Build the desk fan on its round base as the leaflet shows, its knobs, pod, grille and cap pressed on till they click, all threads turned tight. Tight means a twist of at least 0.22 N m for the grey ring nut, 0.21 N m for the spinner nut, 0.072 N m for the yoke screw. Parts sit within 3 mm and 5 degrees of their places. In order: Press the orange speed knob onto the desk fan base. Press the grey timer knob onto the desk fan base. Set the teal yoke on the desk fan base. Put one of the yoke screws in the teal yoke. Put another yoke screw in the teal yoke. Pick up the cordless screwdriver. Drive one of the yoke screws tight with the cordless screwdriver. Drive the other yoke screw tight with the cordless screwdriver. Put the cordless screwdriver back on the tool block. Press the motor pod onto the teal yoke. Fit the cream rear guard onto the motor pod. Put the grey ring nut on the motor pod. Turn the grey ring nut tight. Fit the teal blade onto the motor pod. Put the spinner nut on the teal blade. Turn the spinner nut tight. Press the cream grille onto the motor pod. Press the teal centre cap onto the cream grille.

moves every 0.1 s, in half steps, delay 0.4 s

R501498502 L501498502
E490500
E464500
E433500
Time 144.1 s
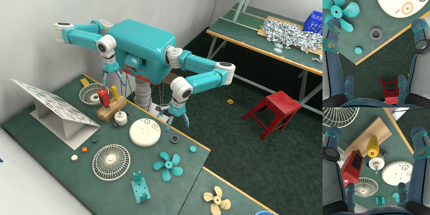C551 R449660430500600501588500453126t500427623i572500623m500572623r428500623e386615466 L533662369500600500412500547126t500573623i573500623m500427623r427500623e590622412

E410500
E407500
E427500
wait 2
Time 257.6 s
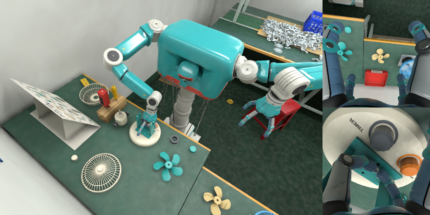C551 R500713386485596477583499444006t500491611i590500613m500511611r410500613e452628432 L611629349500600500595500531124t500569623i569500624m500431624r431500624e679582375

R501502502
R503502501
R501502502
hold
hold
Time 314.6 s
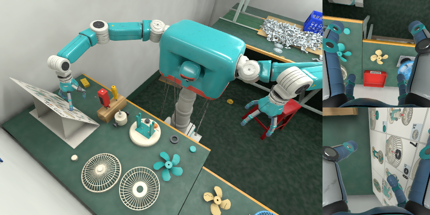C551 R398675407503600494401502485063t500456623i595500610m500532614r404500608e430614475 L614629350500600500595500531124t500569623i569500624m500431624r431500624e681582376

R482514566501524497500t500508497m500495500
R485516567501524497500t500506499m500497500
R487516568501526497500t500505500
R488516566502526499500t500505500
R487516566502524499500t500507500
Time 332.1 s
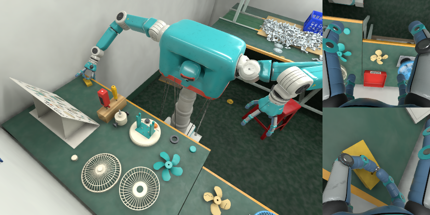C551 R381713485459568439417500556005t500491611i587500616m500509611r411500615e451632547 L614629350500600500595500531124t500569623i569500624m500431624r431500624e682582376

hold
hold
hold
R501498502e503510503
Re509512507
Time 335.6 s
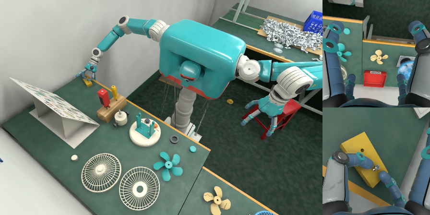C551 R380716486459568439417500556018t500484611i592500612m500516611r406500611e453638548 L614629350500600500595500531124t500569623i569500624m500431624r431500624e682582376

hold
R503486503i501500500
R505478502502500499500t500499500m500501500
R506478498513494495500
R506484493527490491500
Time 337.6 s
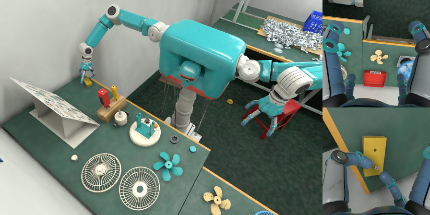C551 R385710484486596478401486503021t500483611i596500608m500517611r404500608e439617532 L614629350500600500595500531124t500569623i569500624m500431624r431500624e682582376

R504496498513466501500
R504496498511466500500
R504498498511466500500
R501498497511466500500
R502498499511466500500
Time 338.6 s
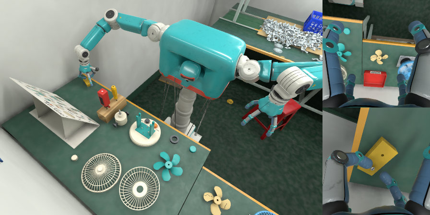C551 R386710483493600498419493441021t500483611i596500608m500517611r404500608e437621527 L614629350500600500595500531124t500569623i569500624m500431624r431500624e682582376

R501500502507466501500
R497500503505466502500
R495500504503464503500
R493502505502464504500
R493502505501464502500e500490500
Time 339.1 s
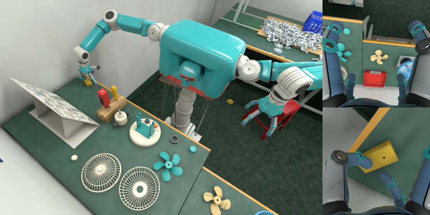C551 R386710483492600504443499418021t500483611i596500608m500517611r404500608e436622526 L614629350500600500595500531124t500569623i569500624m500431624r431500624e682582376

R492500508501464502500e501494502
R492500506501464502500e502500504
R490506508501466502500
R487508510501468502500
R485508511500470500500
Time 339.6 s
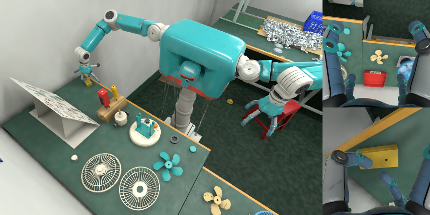C551 R385711484488599503474500403021t500483611i596500608m500517611r404500608e436621527 L614629350500600500595500531124t500569623i569500624m500431624r431500624e682582376

R483508511500474500500
R490506506500484500500
hold
hold
hold
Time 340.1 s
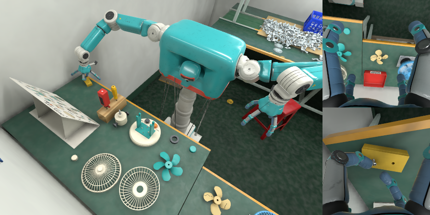C551 R381713486486599499505500400021t500483611i596500608m500517611r404500608e436623527 L614629350500600500595500531124t500569623i569500624m500431624r431500624e682582376

R501504502
R501510502
R500514500
R500512500
R500508500
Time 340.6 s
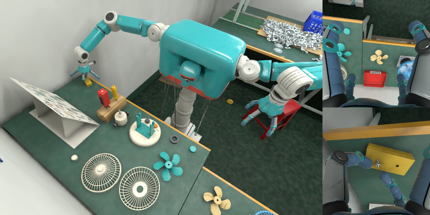C551 R380714487486599499509500400021t500483611i596500608m500517611r404500608e436624527 L614629350500600500595500531124t500569623i569500624m500431624r431500624e682582376

R501504502
R500502500
hold
hold
Rt500499501
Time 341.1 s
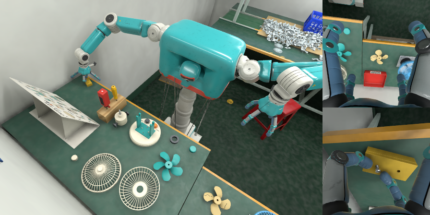C551 R380717487486599499509500400021t500483611i596500608m500517611r404500608e436626526 L614629350500600500595500531124t500569623i569500624m500431624r431500624e682582376

Rm500501501
hold
hold
R501502502
Rm500501501
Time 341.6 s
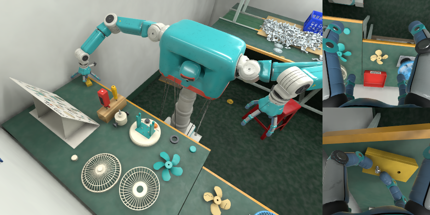C551 R380717487486599499509500400021t500483611i596500608m500517610r404500608e436626526 L614629350500600500595500531124t500569623i569500624m500431624r431500624e682582376

hold
hold
hold
Rm500501502
hold
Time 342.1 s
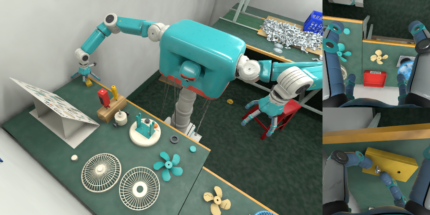C551 R380717487486599499509500400021t500483611i596500608m500517611r404500608e436627526 L615629350500600500595500531124t500569623i569500624m500431624r431500624e682582376

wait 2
R501500502
R501498502
Rt500499501
R501502502m500502501
Rt500500499
Rt500500499
hold
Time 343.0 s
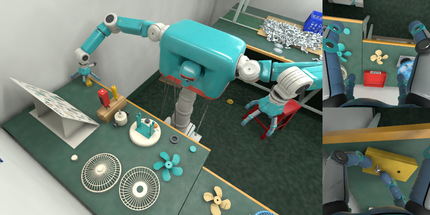C551 R380717487486599499509500400022t500482611i596500608m500517611r404500608e436626526 L614629350500600500595500531124t500569623i569500624m500431624r431500624e682582376

hold
Rt500500501
Rm500502502
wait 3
R503498501
R503496501
R500498500
R500502500
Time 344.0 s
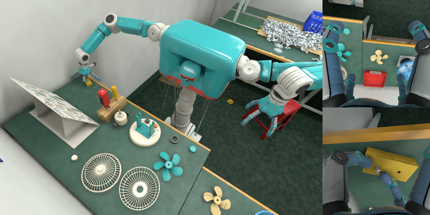C551 R380717487486599499509500400022t500483611i596500608m500518611r404500608e436626526 L614629350500600500595500531124t500569623i569500624m500431624r431500624e682582376

hold
hold
hold
hold
hold
hold
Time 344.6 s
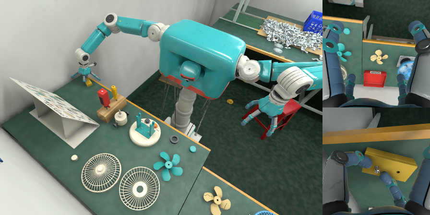C551 R380717487486599499509500400022t500482611i596500608m500518611r404500608e436626526 L615629350500600500595500531124t500569623i569500624m500431624r431500624e682582376

Rt500500499m500501501
hold
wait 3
Rt500500501
hold
hold
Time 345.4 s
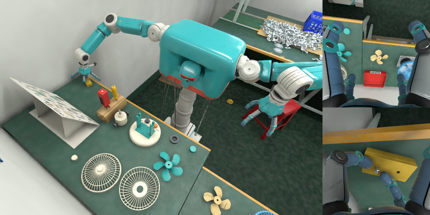C551 R380717487486599498509500400022t500482610i596500608m500517611r404500608e436626526 L614629350500600500595500531124t500569623i569500624m500431624r431500624e682582376

Rm500502501
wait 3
Rt500501500m500501501
Rt500505500m500496500
Rm500495500
Rt500504500
Rt500504500m500495500
Rt500504500m500496500
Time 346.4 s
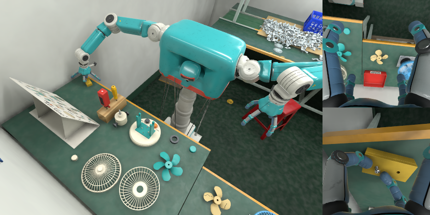C551 R380717487486599499509500400020t500484611i596500608m500517611r404500608e436626526 L614629350500600500595500531124t500569623i569500624m500431624r431500624e682582376

Rt500504501m500496501
Rt500504501m500496501
Rt500500499m500499500
Ri497500502m500499498r503500502
Rt500500498i496500503r504500503
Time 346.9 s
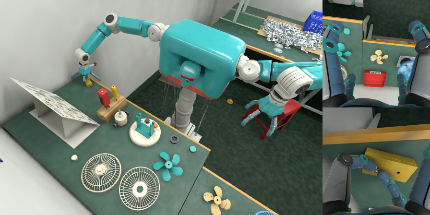C551 R380717487486599499509500400006t500491611i596500608m500511611r404500608e436626526 L614629350500600500595500531124t500569623i569500624m500431624r431500624e682582376

Ri495500504m500500499r505500504
Rt500501500
hold
hold
hold
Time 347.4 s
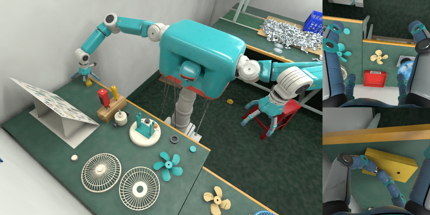C551 R380718487486599499509500400006t500491610i593500611m500510610r407500611e436626526 L614629350500600500595500531124t500569623i569500624m500431624r431500624e682582376

hold
Rt500499500i501500500m500501500r499500500
Rt500497500m500502500
Rt500496500m500504500
Rt500496500m500504500
Rt500496500i500500499r499500499
Ri499500500
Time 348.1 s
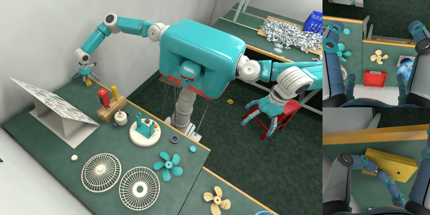C551 R380718487486599499509500400007t500490610i592500612m500511610r408500612e436626526 L614629350500600500595500531124t500569623i569500624m500431624r431500624e682582376

Rt500499500
Rr501500500
Ri501500500
R500494500499500498500m500501500
R498492501500500494500
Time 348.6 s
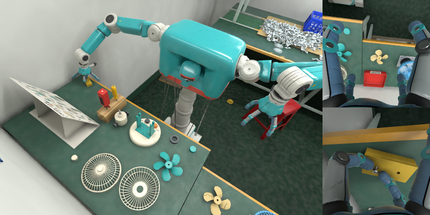C551 R380718487486599499509500400016t500485610i591500613m500514610r407500612e436626526 L614629350500600500595500531124t500569623i569500624m500431624r431500624e682582376

R494494502502500484500t500499501i501500499m500501501r498500499
R496498500503500475500i502500498r497500498
R497500499501500482500i503500497r497500498
R500502500r497500498
hold
hold
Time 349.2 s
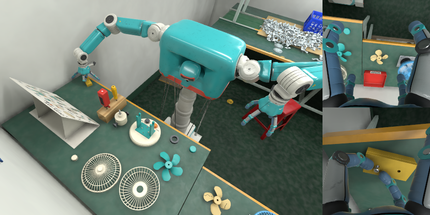C551 R380717487495600499509500400017t500485610i592500612m500515610r408500611e435630522 L614629350500600500595500531124t500569623i569500624m500431624r431500624e682582376

Rt500499500
hold
Rm500501500
hold
hold
hold
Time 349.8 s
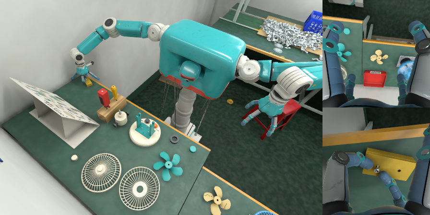C551 R380717487500600500509500400019t500484611i592500612m500516611r404500609e435631521 L614629350500600500595500531124t500569623i569500624m500431624r431500624e682582376

R500500500
hold
Rm500500501
Rt500500501
hold
hold
R503498501
R503496501
R501498502
R501502502
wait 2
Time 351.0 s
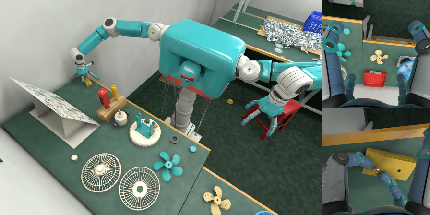C551 R380717487500600500509500400019t500484611i592500612m500516611r404500609e435631522 L614629350500600500595500531124t500569623i569500624m500431624r431500624e682582376

Rt500505500i504500496m500495500
hold
Rm500495500
Rt500504500m500495500
Rt500504500m500496500
Rt500504500m500498500
Rt500500499i504500497m500499499
Ri502500498r502500501
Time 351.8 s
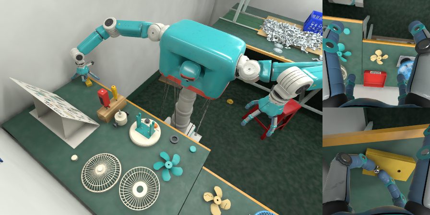C551 R380718487500600500509500400009t500489611i592500612m500511611r404500609e435631522 L614629350500600500595500531124t500569623i569500624m500431624r431500624e682582376

Ri501500499r502500502
R500500500r503500502
Ri497500502r504500503
hold
hold
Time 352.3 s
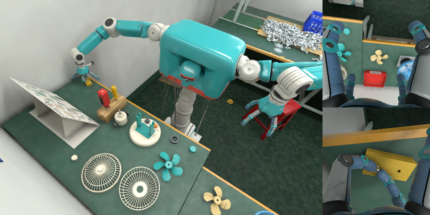C551 R380718487500600499509499400006t500490610i594500611m500510610r405500610e435631522 L614629350500600500595500531124t500569623i569500624m500431624r431500624e682582376

R501498502
R501496502
R500494500
R500492500i499500501r501500501
hold
hold
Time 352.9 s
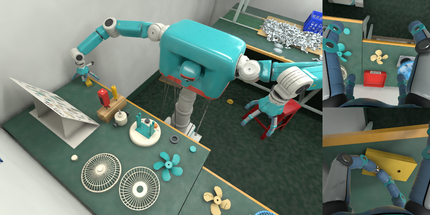C551 R380718487500600500509500400006t500490610i590500613m500510610r409500613e435631522 L614629350500600500595500531124t500569623i569500624m500431624r431500624e682582376

hold
hold
hold
R500496500
hold
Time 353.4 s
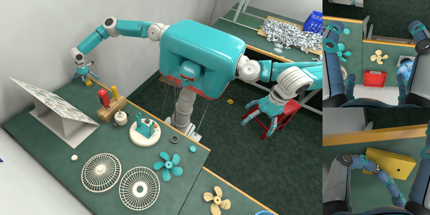C551 R380717487500600500509500400007t500490610i590500614m500510610r410500614e435630522 L614629350500600500595500531124t500569623i569500624m500431624r431500624e682582376

hold
hold
hold
Rm500498499
hold
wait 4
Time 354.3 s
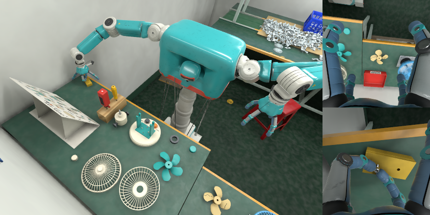C551 R380717487500600500509500400006t500490610i589500614m500510610r410500614e435630522 L614629350500600500595500531124t500569623i569500624m500431624r431500624e682582376

hold
hold
hold
hold
hold
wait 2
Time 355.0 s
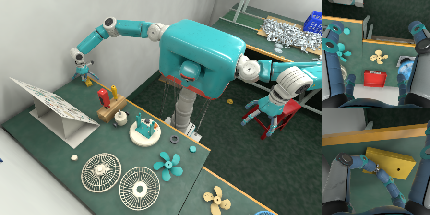C551 R380717487500600500509500400006t500490610i589500614m500509610r410500614e435630522 L614629350500600500595500531124t500569623i569500624m500431624r431500624e682582376

hold
hold
hold
hold
hold
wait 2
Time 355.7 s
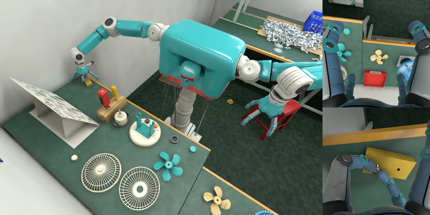C551 R380717487500600500509500400006t500490610i589500614m500509610r410500614e435630522 L614629350500600500595500531124t500569623i569500624m500431624r431500624e682582376

hold
hold
hold
hold
hold
hold
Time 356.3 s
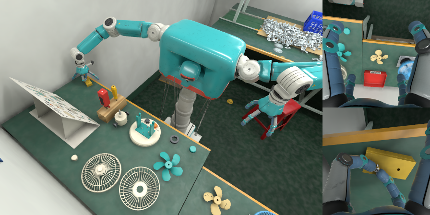C551 R380717487500600500509500400006t500490610i589500614m500509610r410500614e435630522 L614629350500600500595500531124t500569623i569500624m500431624r431500624e682582376

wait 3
R503498501498500512500
R503500501498500522500
R504500500498500520500
R504500500498500512500
R500502500
R500502500m500499499
Rm500499500
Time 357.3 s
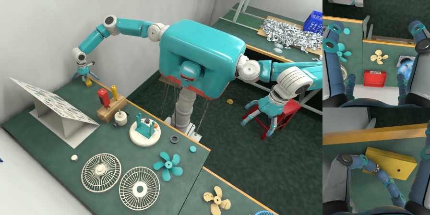C551 R380717487490599499509500400006t500490610i589500614m500509610r410500614e436627526 L614629350500600500595500531124t500569623i569500624m500431624r431500624e682582376

R503500501t500499500m500501500
Rt500497500m500503500
Rt500496500m500504500
Rt500496500m500505500
Rt500496501
